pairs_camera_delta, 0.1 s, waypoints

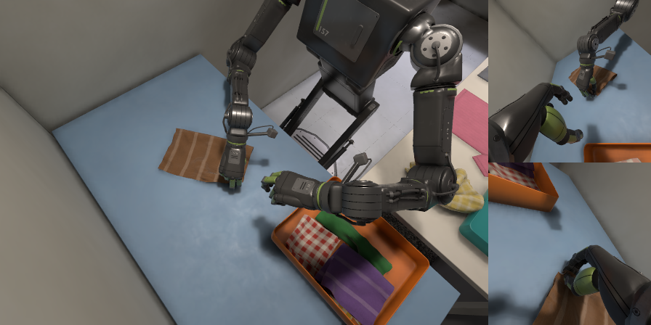R -24 56 893, -6 49 87, -14 86 -49, 0, tips 16 45 121, 23 59 124, 5 57 123, -10 41 57, -22 42 52. L 98 80 675, -17 40 90, 85 52 -7, 63, tips 15 -8 124, 23 -86 125, 7 -86 125, -10 -40 66, -21 -39 60. Base. Camera 830, 5 -46 -88

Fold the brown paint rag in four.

R: position x=+0 y=-2 z=-1 rotation rx=+0.1 ry=+0.0 rz=+0.0 thumb thumb_x=+1 thumb_y=+12 thumb_z=-5 index index_x=-1 index_y=-9 index_z=-3 middle middle_x=+0 middle_y=-6 middle_z=-2 ring ring_x=+0 ring_y=+2 ring_z=-1 little little_x=+0 little_y=+0 little_z=+0 | L: position x=+0 y=+0 z=+0 grip=+1 thumb thumb_x=+0 thumb_y=+0 thumb_z=+0 index index_x=+0 index_y=+0 index_z=+0 middle middle_x=+0 middle_y=+0 middle_z=+0 ring ring_x=+0 ring_y=+0 ring_z=+0 little little_x=+1 little_y=+0 little_z=-1 | base forward=+0 left=+0 turn_left=+0.0
